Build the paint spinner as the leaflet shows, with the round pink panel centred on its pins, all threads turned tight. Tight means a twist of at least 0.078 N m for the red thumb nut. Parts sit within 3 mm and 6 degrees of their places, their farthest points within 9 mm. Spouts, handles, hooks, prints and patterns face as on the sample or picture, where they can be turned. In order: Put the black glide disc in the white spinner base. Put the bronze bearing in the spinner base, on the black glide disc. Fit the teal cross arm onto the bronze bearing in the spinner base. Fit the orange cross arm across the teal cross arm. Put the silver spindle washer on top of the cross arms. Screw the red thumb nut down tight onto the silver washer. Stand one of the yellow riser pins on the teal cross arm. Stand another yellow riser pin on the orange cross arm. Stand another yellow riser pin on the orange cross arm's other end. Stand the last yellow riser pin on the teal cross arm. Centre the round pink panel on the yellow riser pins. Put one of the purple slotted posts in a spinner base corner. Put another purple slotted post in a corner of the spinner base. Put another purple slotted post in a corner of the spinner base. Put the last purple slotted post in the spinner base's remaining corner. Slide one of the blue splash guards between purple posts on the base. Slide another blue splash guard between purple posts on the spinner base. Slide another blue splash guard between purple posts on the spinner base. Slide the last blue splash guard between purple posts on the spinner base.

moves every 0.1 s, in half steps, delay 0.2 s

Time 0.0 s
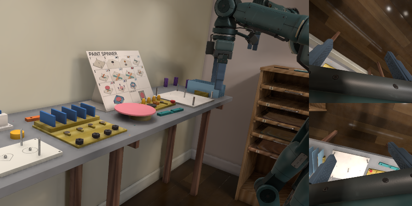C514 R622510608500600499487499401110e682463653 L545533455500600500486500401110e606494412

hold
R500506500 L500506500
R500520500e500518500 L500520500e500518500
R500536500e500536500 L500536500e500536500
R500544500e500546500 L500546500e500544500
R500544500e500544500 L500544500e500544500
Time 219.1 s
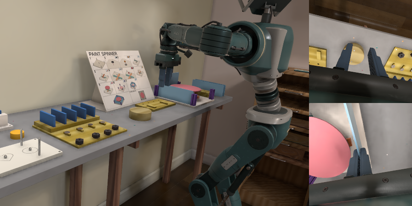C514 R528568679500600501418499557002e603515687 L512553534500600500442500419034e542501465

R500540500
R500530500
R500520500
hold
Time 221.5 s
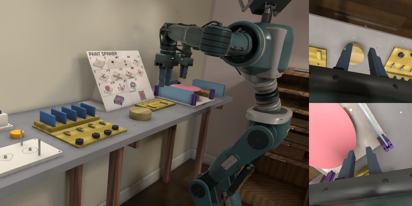C514 R553567688499600501457499590024e628515699 L512553534500600501442500419034e542501465

R563498523500536498500
R563498523500536500500
R563500525500536500500
R563502525500536498500
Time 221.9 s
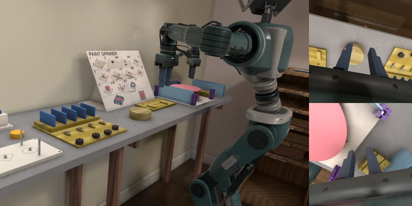C514 R567567693499600501483499599024e642515701 L512553534500600501442500419034e542501465

R563502523500538498500
R561502523500536500500
R563502523500536500500
R563500523500536500500
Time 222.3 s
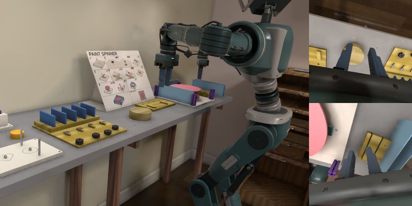C514 R581568698499600501511499599024e656513701 L512553534500600501442500419034e542501465

R563500523500536500500
R563502523498536500500
R563504523498536500500
R559504523500534500500
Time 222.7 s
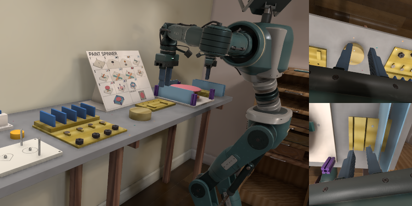C514 R595568703499600500538500592024e670511699 L512553534500600501442500419034e542501465

R546502519500528498500
R532500512500518498500
R517500506500510500500
hold
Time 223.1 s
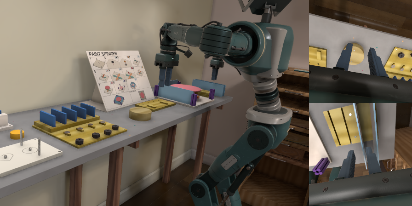C514 R605568707500600500557500582024e680508696 L512553534500600500442500419034e542501465

hold
hold
hold
R485506510500500500490
R470514518
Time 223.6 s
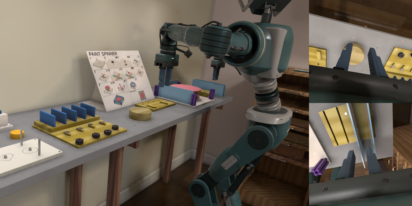C514 R606568707499600500558501581024e680508695 L512553534500600500442500419034e542501465

R460518523
R459522525500498500500
R470532520
R485542510
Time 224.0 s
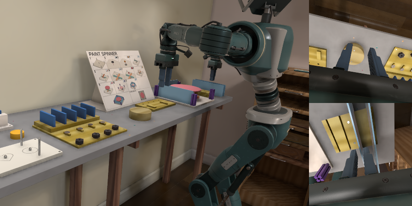C514 R599571711499600500558501581014e672511698 L512553534500600500442500419034e542501465

R494538505502500500500
R498528500
R500514500
hold
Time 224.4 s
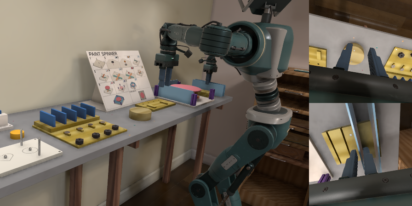C514 R596579713500600500557500582014e669514699 L512553534500600500442500419034e542501465

hold
R500500500
R500500500500500500486
hold
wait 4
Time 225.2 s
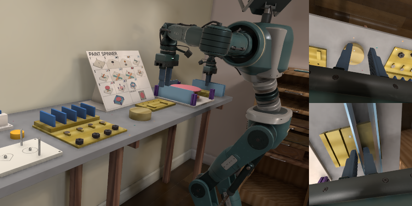C514 R596580713500600501557500582014e669514699 L512553534500600500442500419034e542501465

hold
hold
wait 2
R500482500
R500460498500498500500
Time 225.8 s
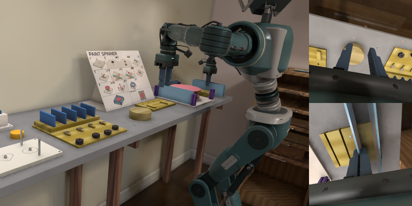C514 R596580713500600501557500582002e669514699 L512553534500600500442500419034e542501465

R498438486500488500500
R499428470500476500500e504474502
R497440454498468500500e502478502
R496460446500466500500
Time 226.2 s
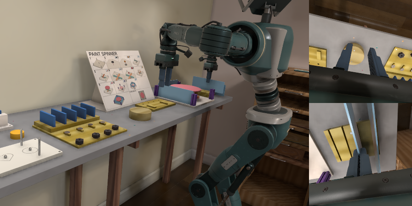C514 R596571711500600501552500585002e671510699 L512553535500600500442500419034e542501465

R495476442500464500500
R491482441500464500500
R489486439498464498500
R487488439498462500500
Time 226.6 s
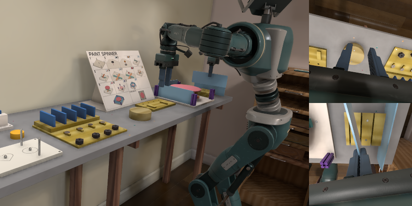C514 R595562699499600501528500596002e670509699 L512553535500600501442500419034e542502465

R485490441500462500500
R485492441500464500500
R483494442500464500500
R483494442500464500500
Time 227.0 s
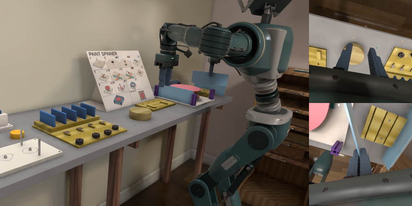C514 R592560686500600500500500600002e665510700 L512553534500600500442500419034e542502465

R481494442500464500500
R481496442498464500500
R481498442498464500500
R481498442500464500500
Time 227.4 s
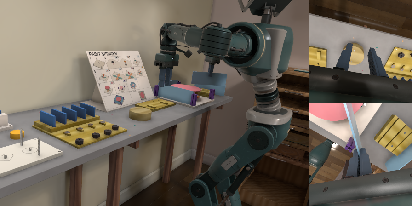C514 R588559671500600500469500595002e656511702 L512553534500600500442500419034e542502465

R479498442500464500500
R479500442500464500500
R479502442500464500500
R479502442500464500500
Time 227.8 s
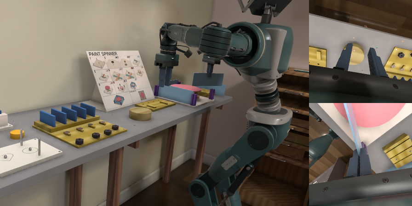C514 R584558660500600500447500585002e644513702 L512553534500600500442500419034e542502465

R480504444498464500500
R480508446498466500500
R483514460500474500500
R489518477500484500500
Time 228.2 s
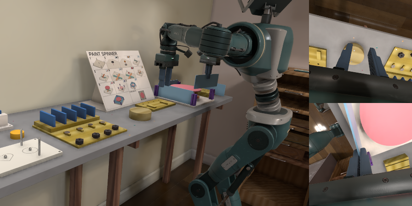C514 R580559647500600500426500567002e631515700 L512553534500600500442500419034e542502465

R497512490
hold
hold
hold
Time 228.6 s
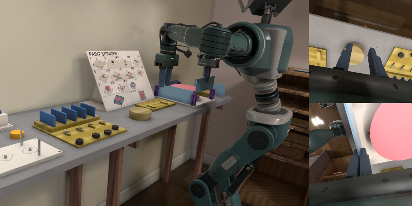C514 R578562643500600500419500559002e627517698 L512553535500600500442500419034e542502465

R500500502500498500500
R500502502502496500500
R500508500502496500500
R500512500
R500512500
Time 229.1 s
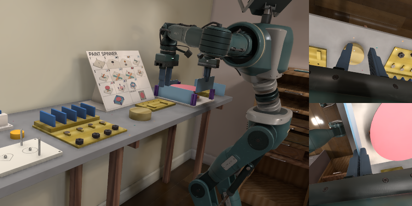C514 R578562643500600501418500558002e627517698 L512553534500600500442500419034e542502465

R500512500
hold
hold
R500500500
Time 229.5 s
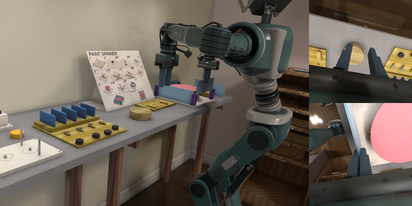C514 R578565643500600501418500557002e628518698 L512553534500600500442500419034e542502465

hold
R500502500
R500512500
R500524500
R500536500
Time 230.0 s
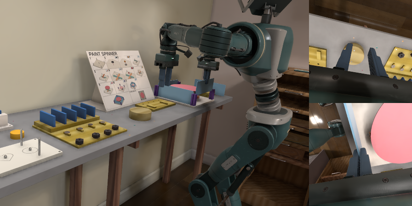C514 R578566643500600501418500557002e628519698 L512553534500600500442500419034e542502465

R500542500
R500542500
R500538500
R500530500
